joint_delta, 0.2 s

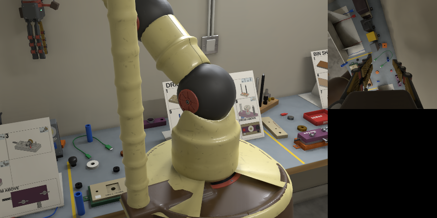R joints -22 50 4 43 1 85 -48, 763 306 427, -4 1 -100, 94 -35 -4, 62. Torso joints 398. Base. Camera -531 336 765, 83 -34 -44, -39 -92 -3

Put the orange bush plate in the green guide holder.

R500496505496500503500500 T473 B500500500
